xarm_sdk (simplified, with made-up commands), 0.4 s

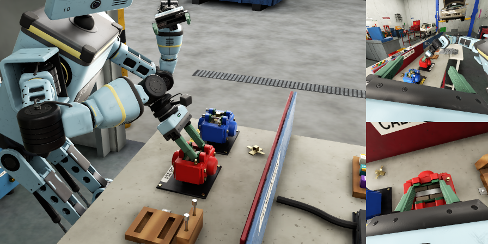R 551 -350 981, 64 -14 -75, -20 -98 1, 60. L 405 115 1206, 22 -97 -7, -94 -19 -30, 110. Base. Camera 655 -1344 1573, -13 88 -45, 99 14 0
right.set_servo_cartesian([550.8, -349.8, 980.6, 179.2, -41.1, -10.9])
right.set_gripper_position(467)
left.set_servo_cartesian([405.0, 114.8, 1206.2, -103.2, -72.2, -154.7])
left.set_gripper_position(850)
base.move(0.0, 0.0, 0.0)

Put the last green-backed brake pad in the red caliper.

right.set_servo_cartesian([550.7, -349.9, 980.9, 179.0, -40.6, -10.8])
right.set_gripper_position(583)
left.set_servo_cartesian([405.1, 114.8, 1206.1, -103.2, -72.2, -154.7])
